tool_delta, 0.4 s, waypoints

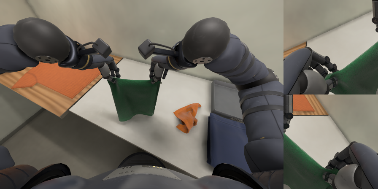R 48 265 282, -15 99 0, -21 -3 98, 0, tips 18 42 123, 19 60 127, 2 55 127, -12 49 122, -28 50 110. L -113 266 285, 16 99 0, -21 3 -98, 0, tips 17 -44 123, 28 -59 126, 3 -57 125, -13 -50 122, -27 -52 109. Base. Head 0 52. Camera 569, 0 78 62, 100 0 0

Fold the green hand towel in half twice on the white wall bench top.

R495505520499499501500t502532482i500475489m502488494r500500500l500500500 L495494520502500500500t503471484i492522490m502510495r500500500l500500500 B500500500
